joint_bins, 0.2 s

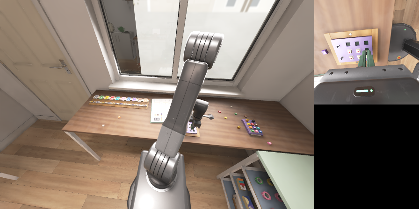R joints 24 42 109 0 28 67, 381 -213 61, 0 0 -100, -100 1 0, 3. Torso joints 434. Base. Camera -87 7 739, 71 7 -70, 10 -100 0

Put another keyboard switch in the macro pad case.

128 132 128 128 123 128 0 128 128 128 128
